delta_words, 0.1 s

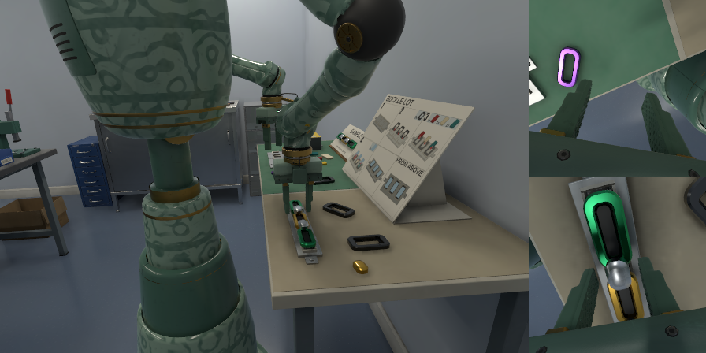R 66 320 681, 0 100 0, 100 0 5, 42. L 18 223 959, 0 100 -1, -59 0 -81, 52. Base. Camera 1156, -2 33 94, 100 5 0

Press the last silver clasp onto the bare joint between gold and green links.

R left 3 up 20 away 1 tipaway 0 L right 0 B500500500
